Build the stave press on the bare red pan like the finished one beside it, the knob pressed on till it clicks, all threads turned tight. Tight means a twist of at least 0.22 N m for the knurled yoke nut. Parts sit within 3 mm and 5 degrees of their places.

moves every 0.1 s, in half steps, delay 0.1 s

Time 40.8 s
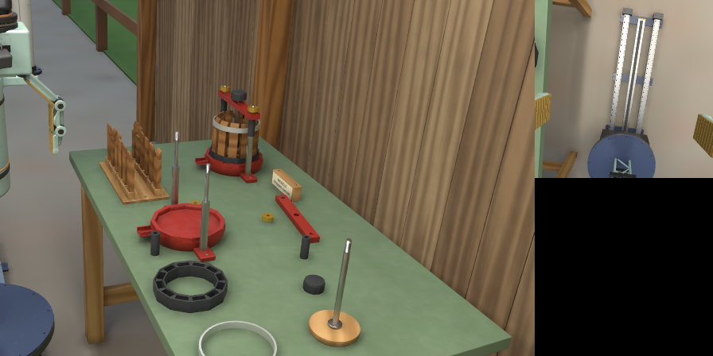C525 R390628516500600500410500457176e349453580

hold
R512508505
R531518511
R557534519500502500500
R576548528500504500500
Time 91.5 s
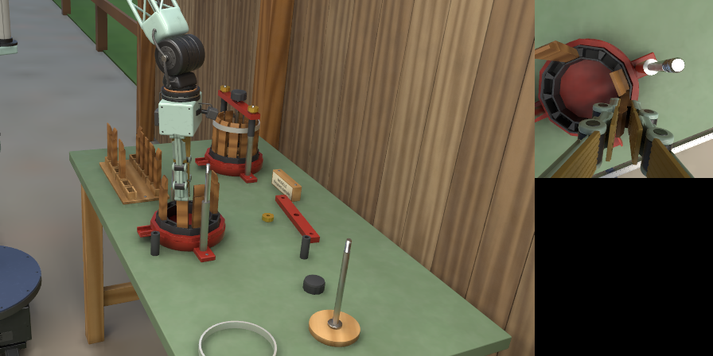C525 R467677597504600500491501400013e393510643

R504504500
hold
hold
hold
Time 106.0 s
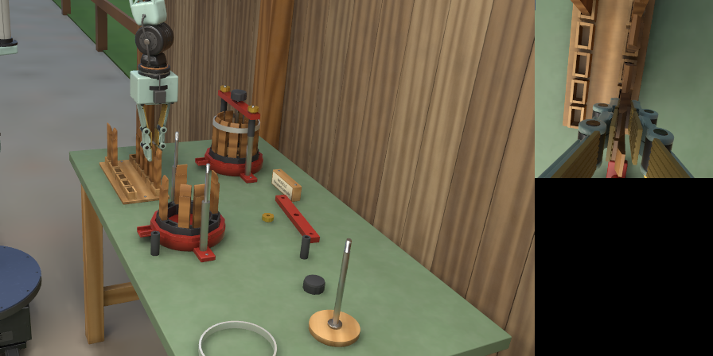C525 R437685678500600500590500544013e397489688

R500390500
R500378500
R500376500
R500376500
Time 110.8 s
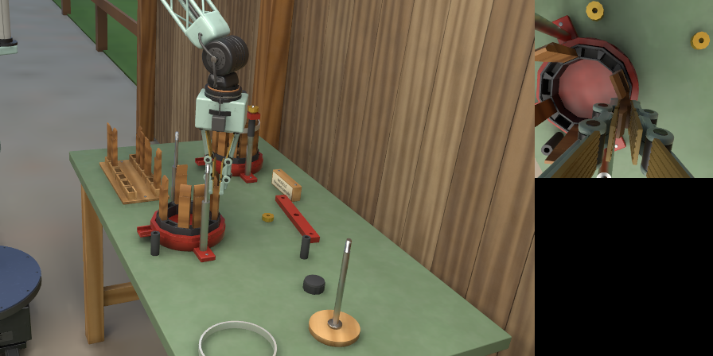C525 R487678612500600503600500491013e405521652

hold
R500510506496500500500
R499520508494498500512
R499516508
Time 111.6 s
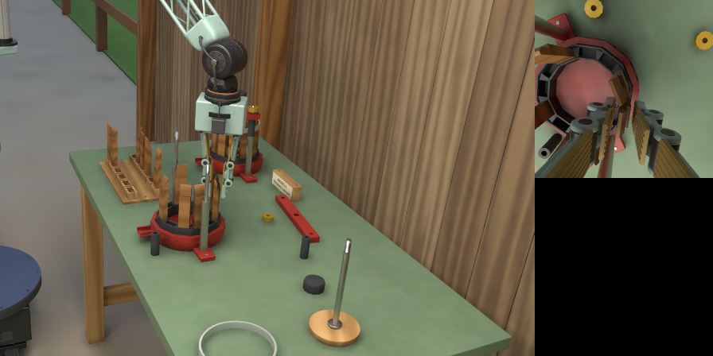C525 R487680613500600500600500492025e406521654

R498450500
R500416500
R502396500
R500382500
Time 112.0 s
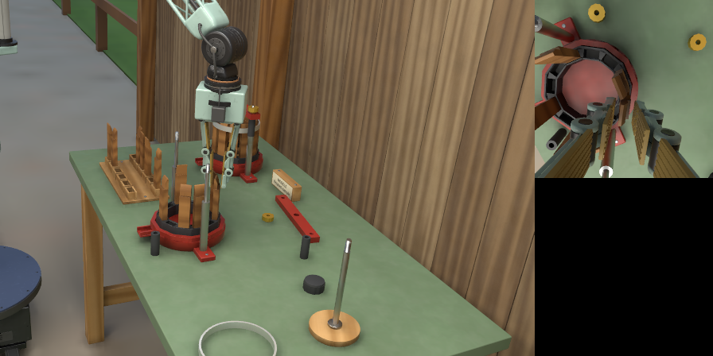C525 R487670613501600500600499492025e403514655

R496382504
R478398526500492502500
R456420553500484502509
R438458575500480502500
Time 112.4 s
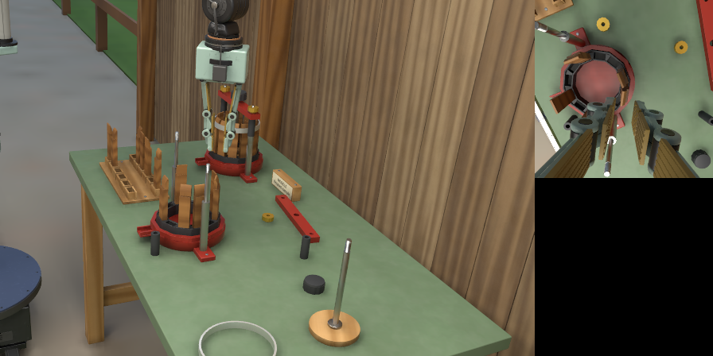C525 R484644617501600500600499495025e392494662

R429492587502476504500
R424510592502474504500
R422510594502474504500
R422508594502474504500
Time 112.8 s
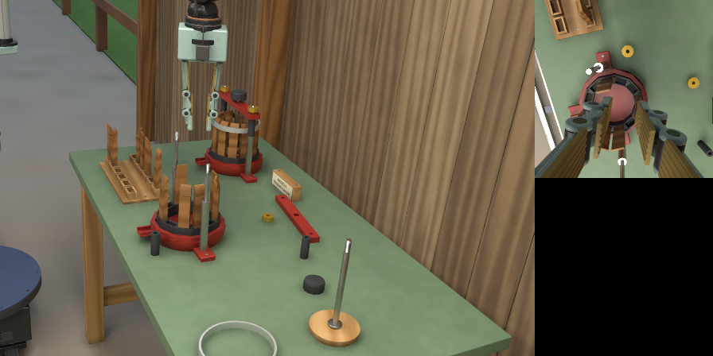C525 R471642633502600499599499511034e386482670

R424510592504474504500
R422510594504474504500
R422514592504474504500
R431538583502478504500
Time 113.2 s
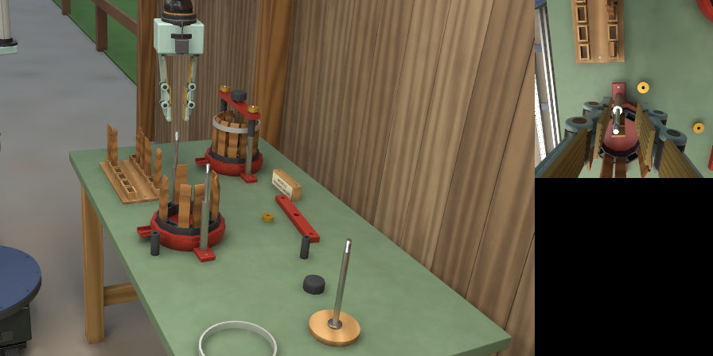C525 R452644656502600499595499532034e377469684

R445568566502482504500
R469594540504488504500
R487602517
R498586504
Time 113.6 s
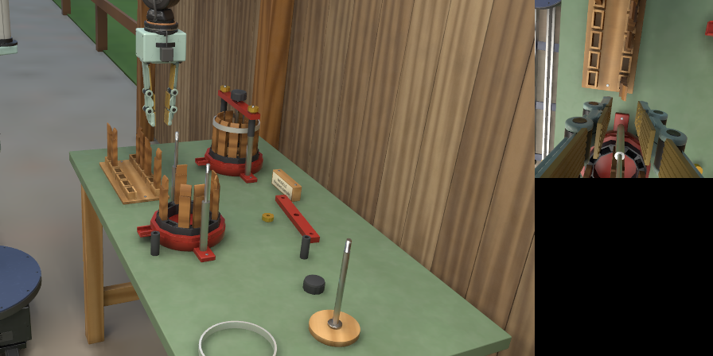C525 R442659667501600499590500543034e385476686

R498558502
R498528500
hold
hold
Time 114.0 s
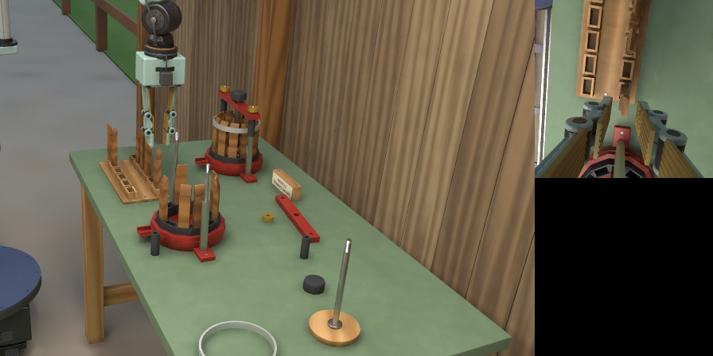C525 R442670668500600500590500543034e389481684

hold
R500518498
R500538498500498500500
R502558500
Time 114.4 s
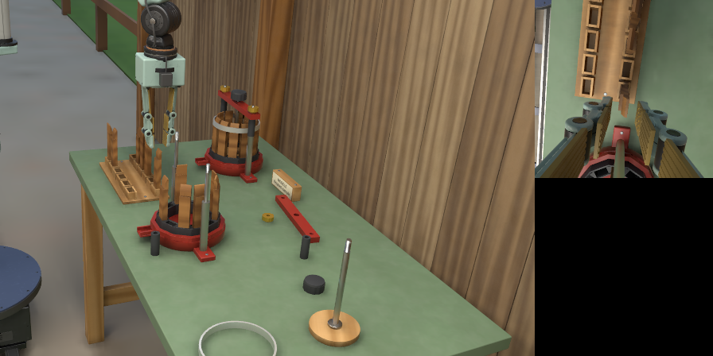C525 R442673667500600500590500543034e392484683

R500564500
R500558500
R500542500500500498466
R500518500
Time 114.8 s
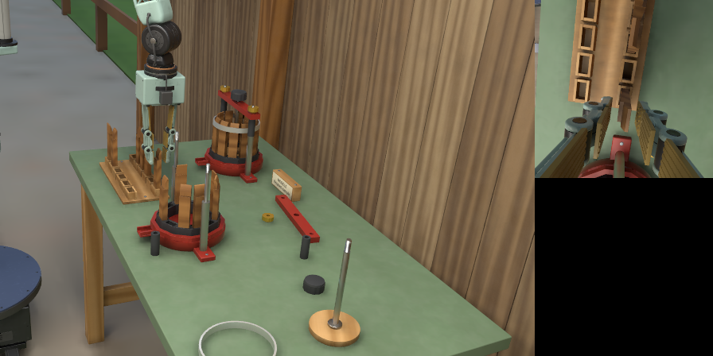C525 R442684667499600500590501544034e397491681

hold
R500500500
hold
hold
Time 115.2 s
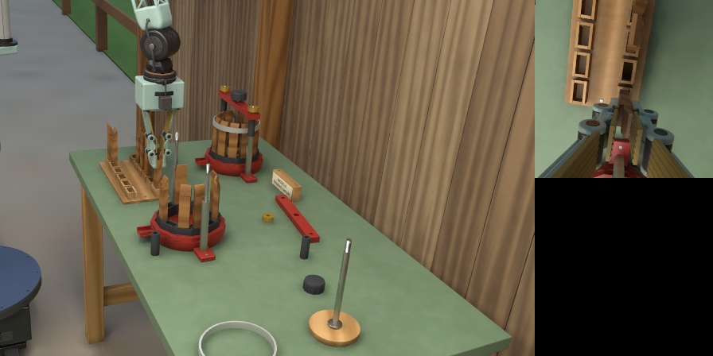C525 R442687667500600500590500544013e399493681

R500496500
R500476500
R500450500500502500500
R499420492500506500500
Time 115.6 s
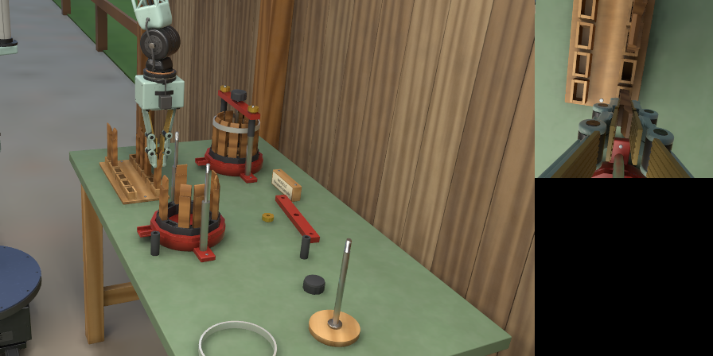C525 R442685667500600500590500544013e398492681

R498402480500512502500
R498400456500528502500
R499408432502542502500
R499422414502552502500
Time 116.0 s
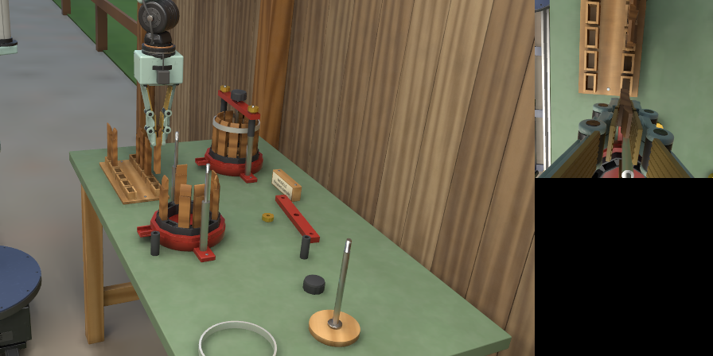C525 R441666663501600499594499533013e386478682

R500428404500560502500
R502432402498562502500
R510432404498562502500
R533434412498562500500
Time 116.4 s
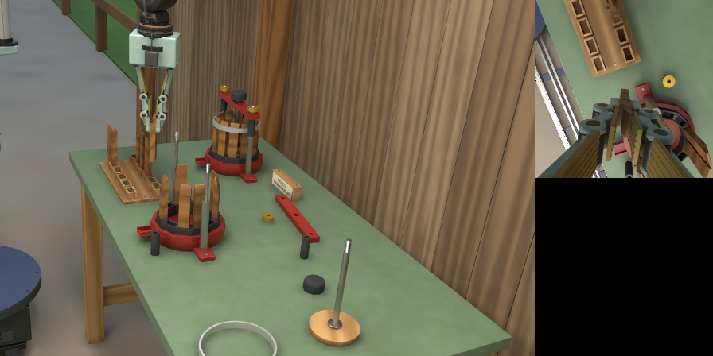C525 R441649644500600501600500492013e375472673

R554444424498558500500
R563488441498550502500
R560536457496538500500
R540584477496522498500
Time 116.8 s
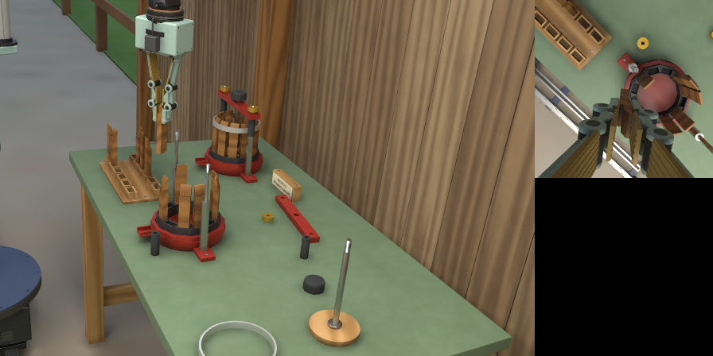C525 R451638628499600502587502451013e375474666

R515608493
R502616500
R500610502
R500586502
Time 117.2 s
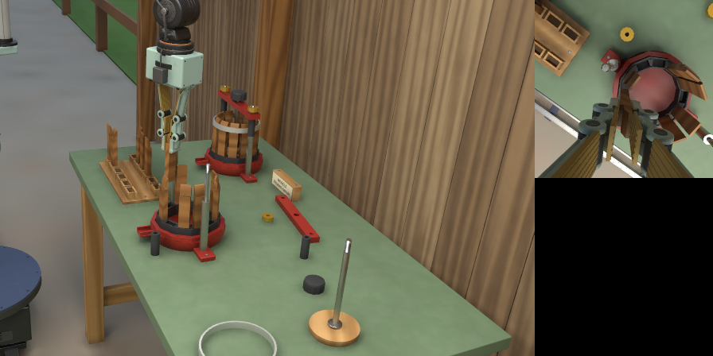C525 R456659624499600501582501443013e386488661

R500560502
R500528502
R500510500
hold
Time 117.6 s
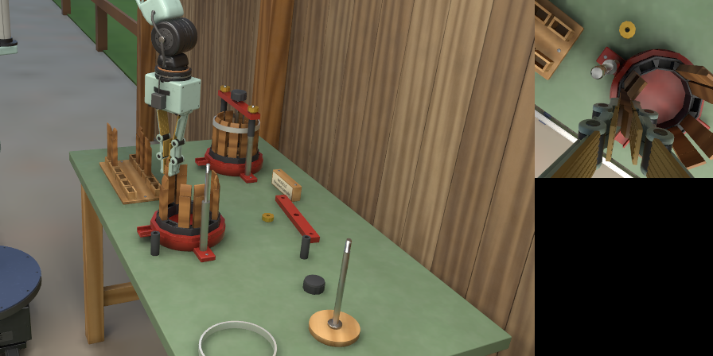C525 R456673625500600500582500443013e391495658

hold
hold
R496502498504500498500
R495504494508500495500
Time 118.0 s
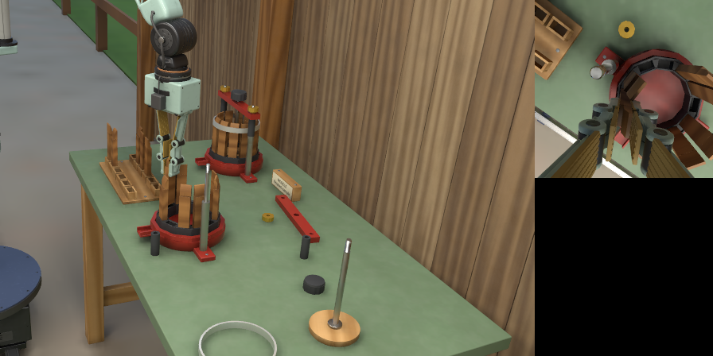C525 R456673625500600500582500443013e391495658

R493506491511500493500
R495508494507500493500
R498510498
R500508500
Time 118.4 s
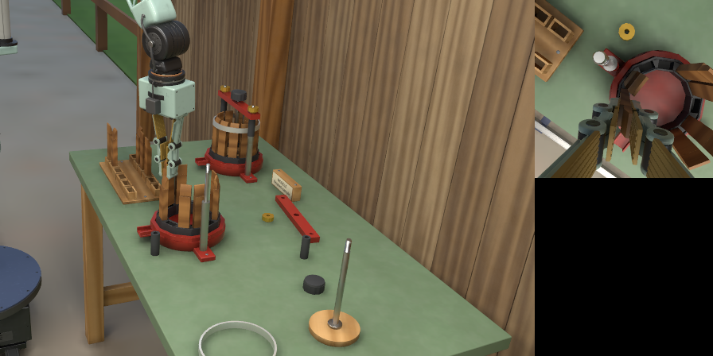C525 R454674623504600505582500443013e389496654

R500504498
R498502496
R496502496
R498504498
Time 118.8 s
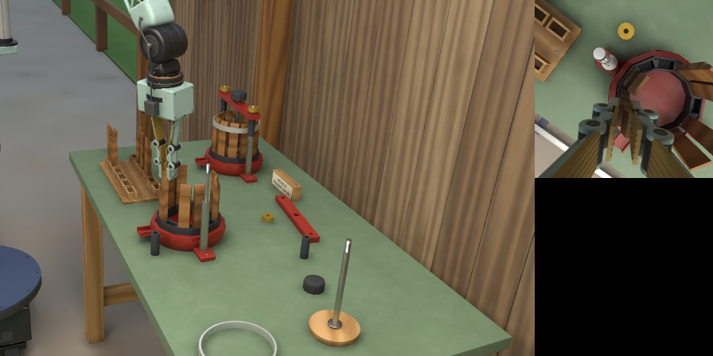C525 R454675623505600505582499443013e389496653

R500506502498500502500
R504510504496500504500
R506510504496500504500
R504508504496500504500
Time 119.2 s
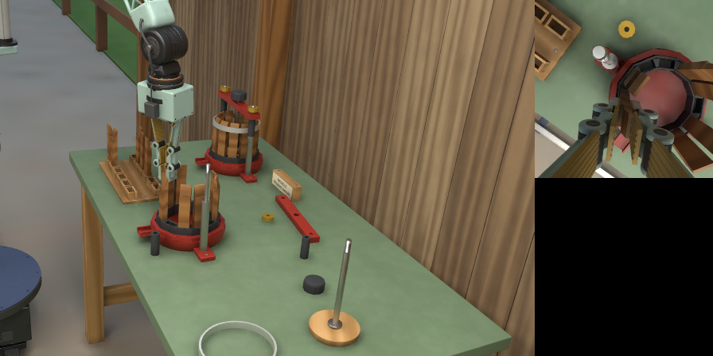C525 R454677623504600504582499443013e390497654

hold
R500502502
hold
hold
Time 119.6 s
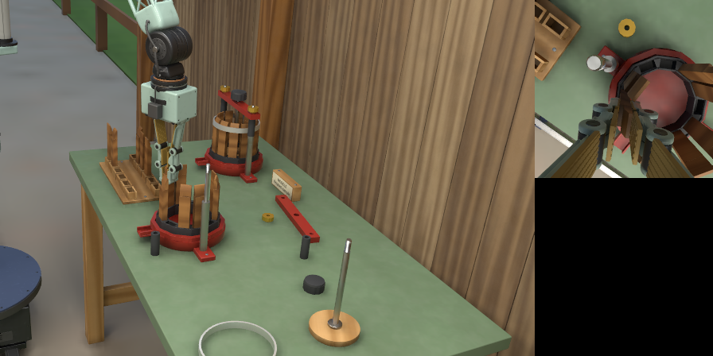C525 R455678624502600502582499443013e392498655

R502510502498500502500
R504520504496500504512
R504518504
hold
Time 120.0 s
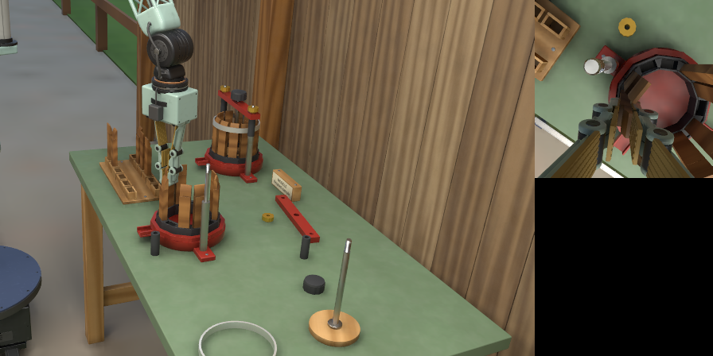C525 R455680624501600501582500443013e393500656

R500498500
hold
hold
R500496500
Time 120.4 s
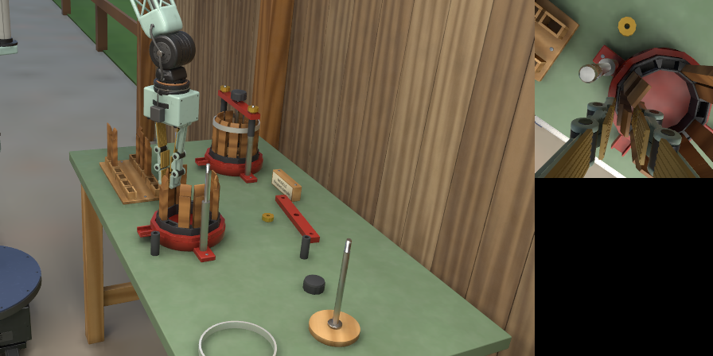C525 R455681624501600500582500443025e394500656

R500474500
R500446500
R498410500
R498392502500502500500
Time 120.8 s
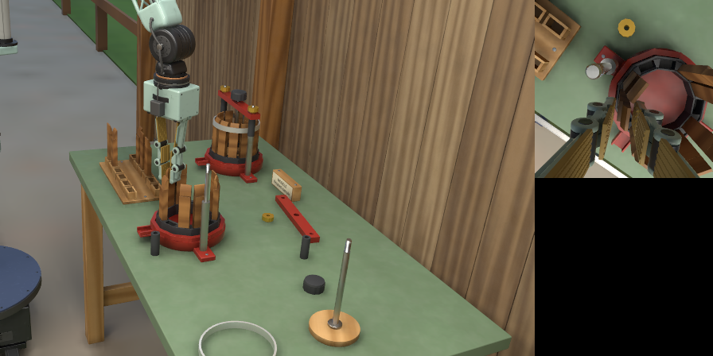C525 R455675624501600500582499443025e391496657

R489384517500510502500
R477394536500524502509
R458434567500544502500
R440472592502562502500
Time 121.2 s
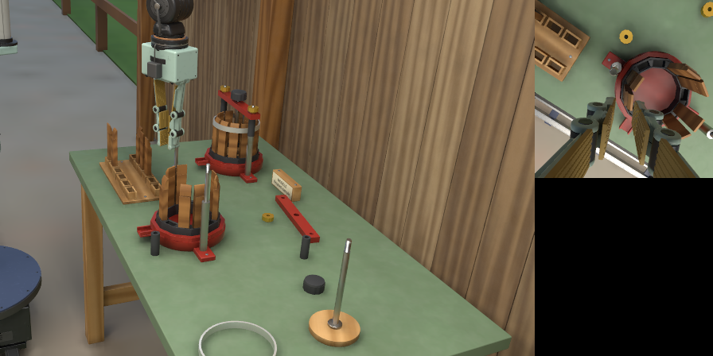C525 R452649629502600499574498433026e378476668

R435500603502568502500
R433506605504568502500
R433506603504568502500
R434508601504570504500
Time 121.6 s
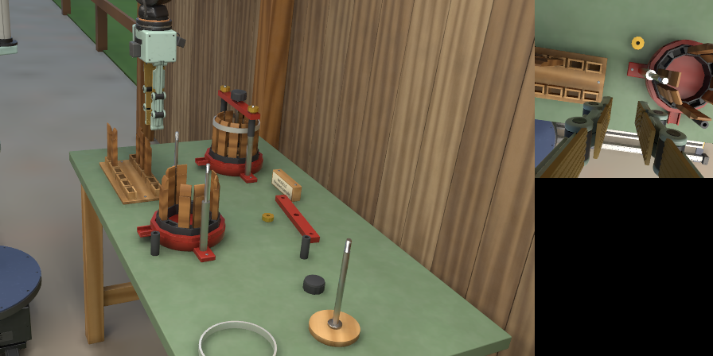C525 R440648649502600498539498408034e374469677

R433508603504570504500
R434508603506568502500
R434508601506566502500
R436508599504566502500
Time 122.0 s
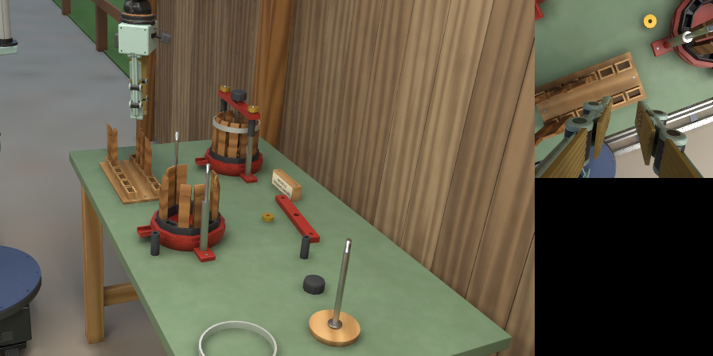C525 R424650673502600498482499402034e368461692

R438508599504566504500
R436506597506566502500
R436508595506564502500
R436514595506564502500
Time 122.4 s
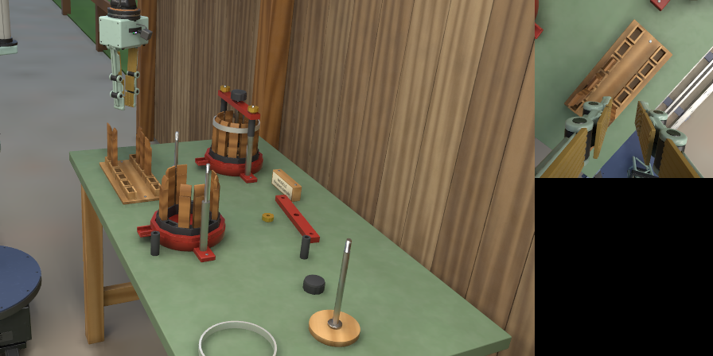C525 R412651691501600498442499418034e366457702

R442526594504562502500
R452556572504548502500
R468582550504532502500
R484582523504518502500
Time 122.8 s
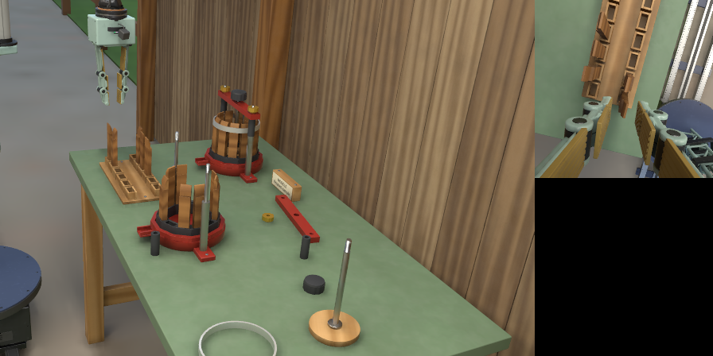C525 R400657710501600498413500450034e369458713

R493560507504506502500
R496530500
hold
hold
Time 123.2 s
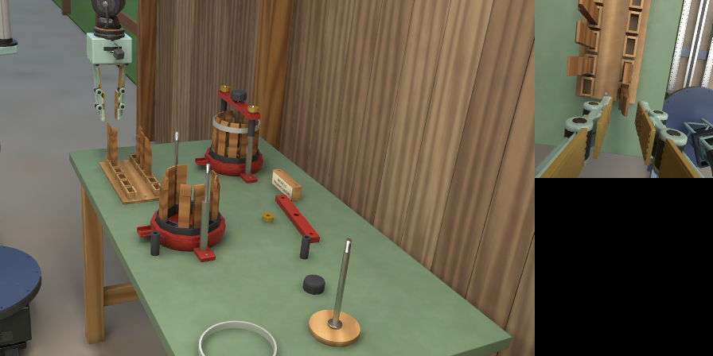C525 R398670713500600500410500457034e382469714

hold
hold
R500504500
R502518500
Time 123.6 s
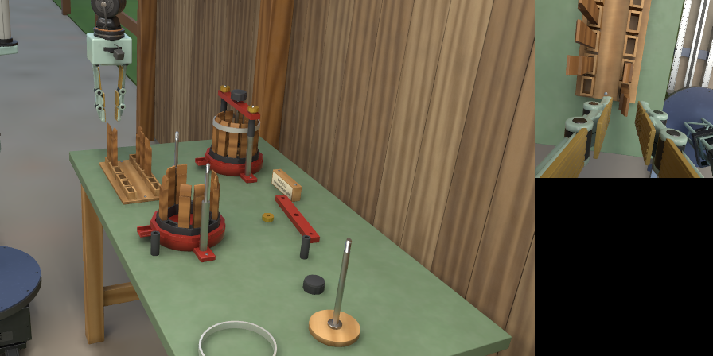C525 R398670713500600500410500457034e382469714

R502536500
R500556500
R500566500
R500558500
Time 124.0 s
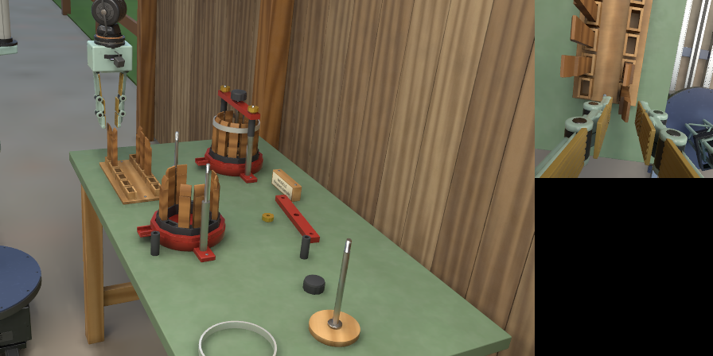C525 R398677713500600500410500457034e389475714

R498540500500500500466
R498520500
hold
hold
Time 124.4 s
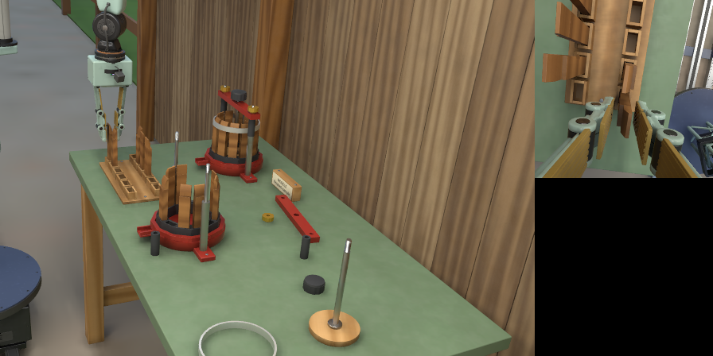C525 R398687713499600500410499457022e397484713

hold
hold
R500494500
R500472500
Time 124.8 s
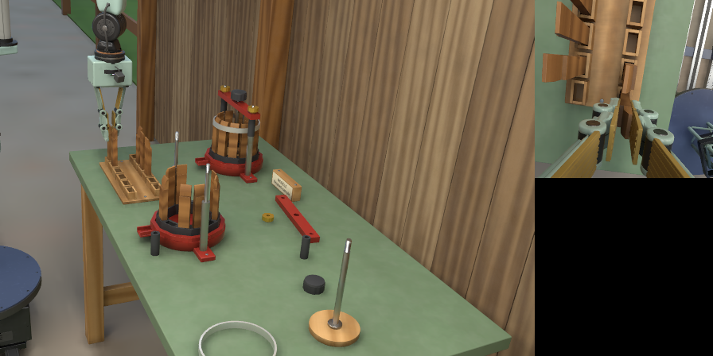C525 R398687713500600500410500457013e397484713

R500444500
R500414500
R502396500
R500386500
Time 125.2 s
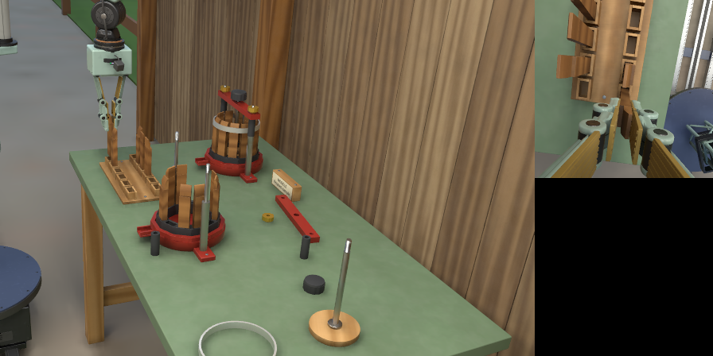C525 R398673713500600500410500457013e381468714

R500384500
R508386495
R521386488500498502500
R548414472500492502500
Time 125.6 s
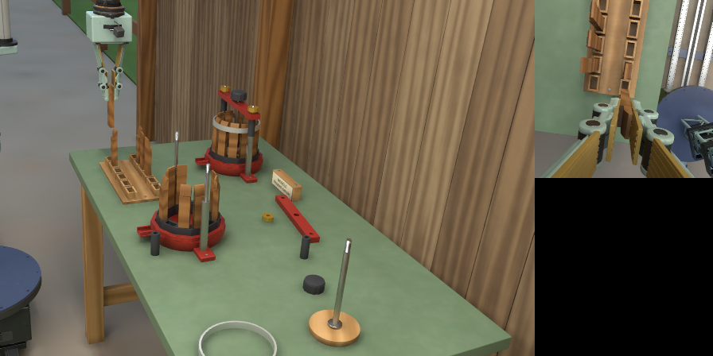C525 R399648712501600500410500457013e356450715

R584460451500488502500
R609500437500486502500
R612518431500484500500
R606520426498484496500
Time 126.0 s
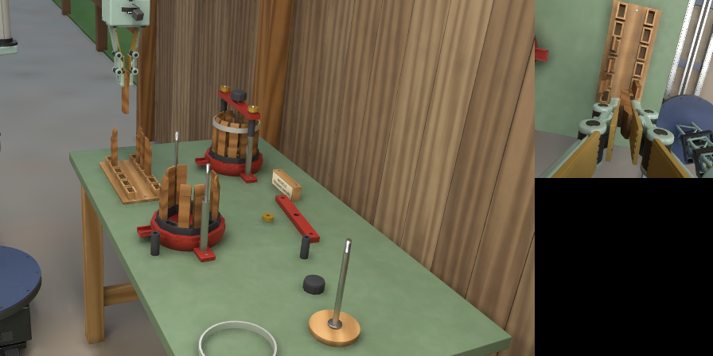C525 R414639704498600501414499450013e359452709

R603522420496484494500
R597522414496484494500
R592524409496484496500
R584524402496484496500
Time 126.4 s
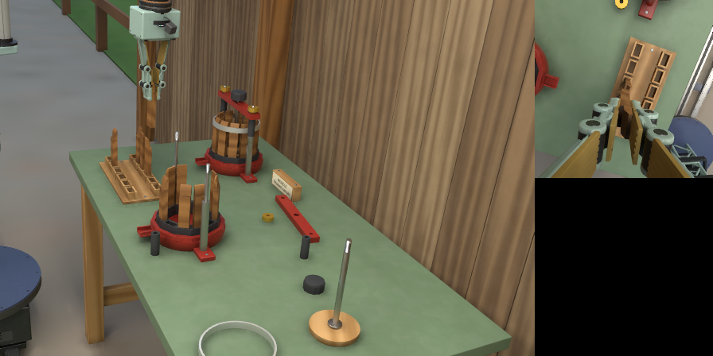C525 R436643687498600502420499439013e372462699

R580524398496484496500
R577522394496484494500
R577522394496486494500
R575524394496484496500
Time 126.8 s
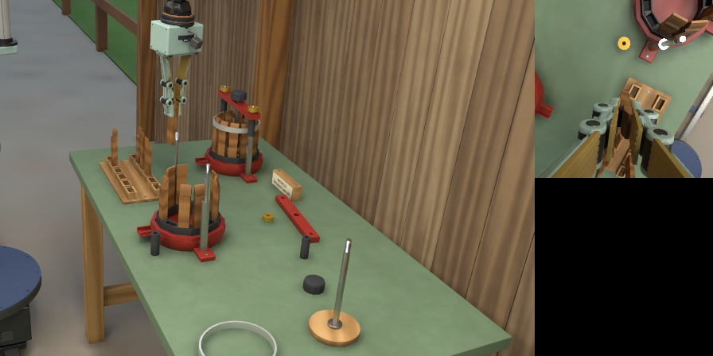C525 R453648666498600502428500430013e382473687

R575524396496484496500
R577526396496484496500
R575530396494484496500
R563554411494488496500
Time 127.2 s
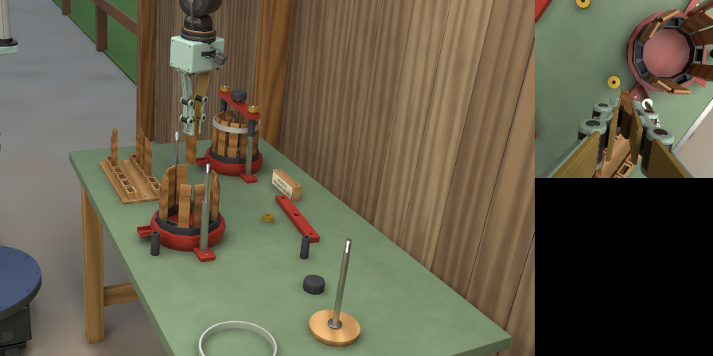C525 R469652644498600502437501422013e391487673

R545584435496490496500
R527594462
R511578485
R500546498
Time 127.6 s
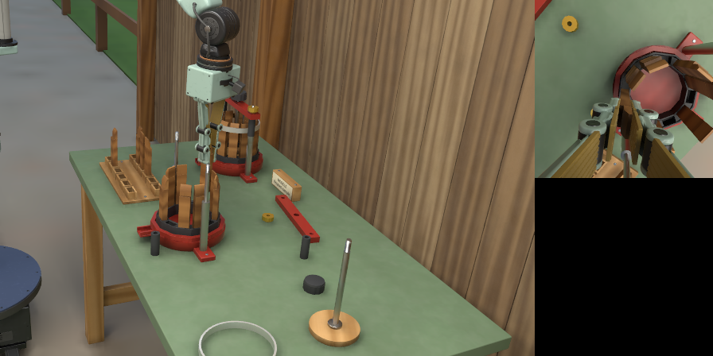C525 R480669629498600502443500418013e401506663

hold
hold
hold
R502502500
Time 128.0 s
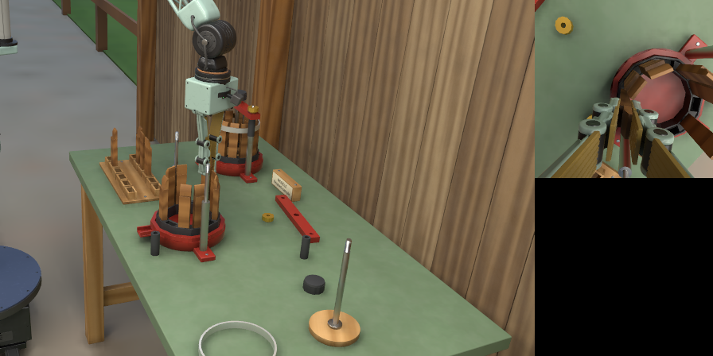C525 R480673629500600500443500418013e402506663

hold
hold
R500502500
hold
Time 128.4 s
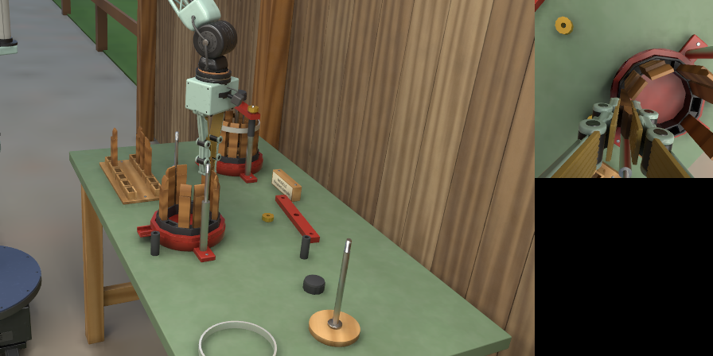C525 R480673629500600500443500418013e402507663

hold
hold
R500500500498500498500
R498504502496500496500
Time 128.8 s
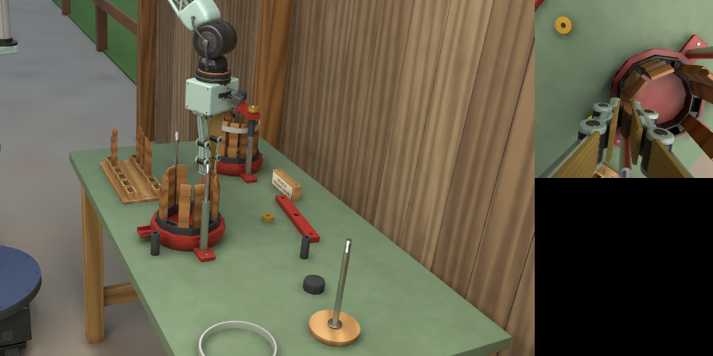C525 R480673629500600500443500418013e402507663

R496506504495498494500
R492506505495498492500
R494506505496500494500
R498508502
